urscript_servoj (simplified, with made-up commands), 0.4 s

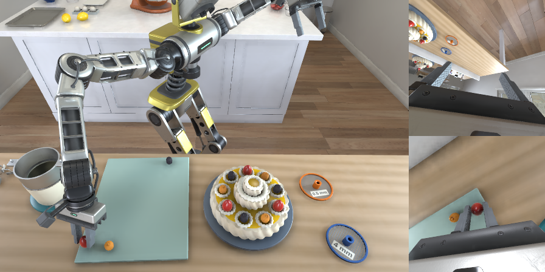R joints 41 113 -76 76 -79 47 43, 196 -766 43, 10 -36 -93, -97 -26 0, 27. L joints 125 38 -81 96 -82 85 -142, 481 104 385, 56 -26 -79, 42 91 0, 110. Torso joints 372. Camera 599 -831 692, -36 62 -70, 86 51 1
right: servoj([0.7154, 1.9728, -1.3332, 1.3249, -1.3828, 0.8196, 0.7536])
right: rq_move(192)
left: servoj([2.1759, 0.6637, -1.4198, 1.6786, -1.4303, 1.4900, -2.4729])
left: rq_move(0)
set_torso([0.372])

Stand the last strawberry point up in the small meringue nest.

right: servoj([0.7198, 2.0414, -1.1728, 1.4572, -1.4502, 0.9525, 0.7939])
right: rq_move(193)
left: servoj([2.1748, 0.6643, -1.4203, 1.6785, -1.4309, 1.4892, -2.4738])
